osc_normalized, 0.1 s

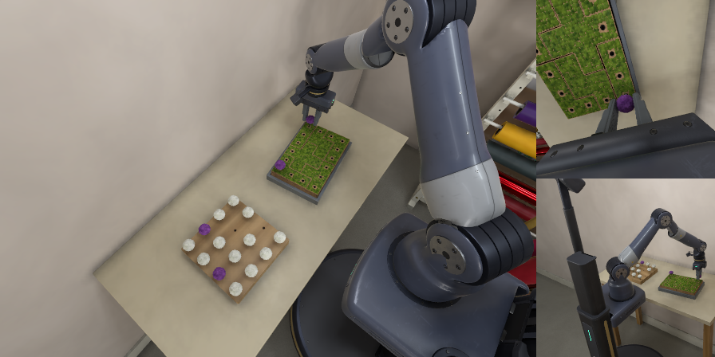R 529 -252 82, 0 0 -100, 99 14 1, 28. Base. Camera 228 332 770, 33 -40 -86, -78 -63 -1

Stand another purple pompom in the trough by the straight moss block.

[0.004, 0.005, -0.017, 0.000, 0.000, 0.000, 0.65, 0.000, 0.000, 0.000]
